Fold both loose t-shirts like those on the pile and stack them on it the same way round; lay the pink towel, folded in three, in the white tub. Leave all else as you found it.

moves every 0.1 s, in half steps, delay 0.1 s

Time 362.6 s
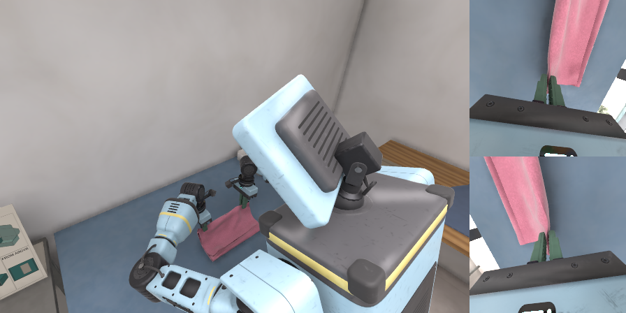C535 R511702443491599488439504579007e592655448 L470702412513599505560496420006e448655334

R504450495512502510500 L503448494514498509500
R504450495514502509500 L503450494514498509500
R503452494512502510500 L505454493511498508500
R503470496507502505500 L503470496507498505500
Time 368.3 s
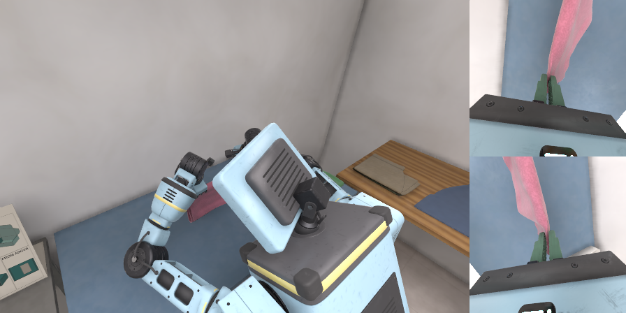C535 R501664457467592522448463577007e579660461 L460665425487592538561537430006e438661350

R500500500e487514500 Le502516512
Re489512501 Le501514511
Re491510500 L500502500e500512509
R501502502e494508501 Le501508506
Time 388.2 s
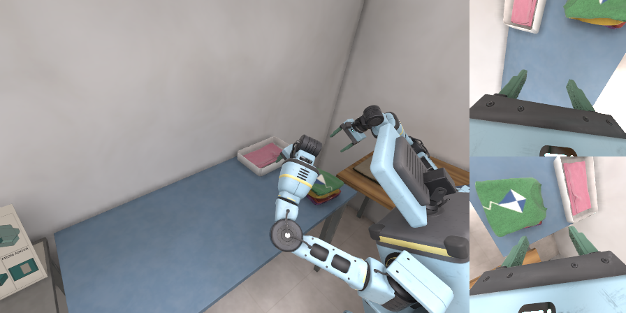C535 R628655507458585530454451574080e714653493 L554655453481585549560549437080e541655369

done
